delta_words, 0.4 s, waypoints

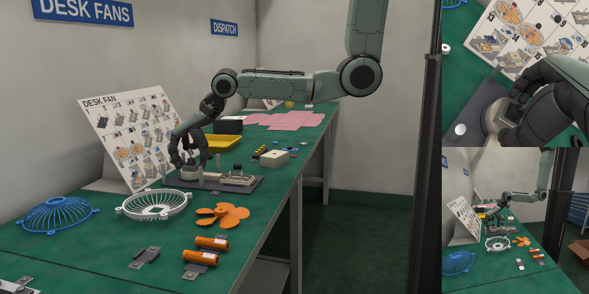R -108 300 984, 2 100 1, -92 1 39, 54, tips 19 19 149, 31 93 150, 8 93 150, -13 48 79. Base. Camera 1156, -1 25 97, 100 6 0

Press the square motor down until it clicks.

R up 10 close 1i500500500m500500500r500500500
